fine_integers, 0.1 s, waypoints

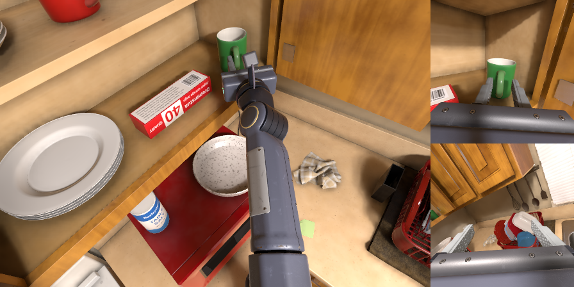R 318 -267 1383, 84 54 -7, 47 -78 -41, 110. L 438 669 1515, 67 74 0, 74 -67 0, 35. Camera 35 355 1823, 42 48 -77, 65 -75 -11
31751,-26716,138305,-19099,-1413,-15669,11000,43786,66907,151512,-17228,-7683,-17236,3515

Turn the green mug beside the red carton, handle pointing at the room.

31767,-26640,138316,-19098,-1411,-15669,11000,44599,67870,151472,-17173,-7821,-17088,3515
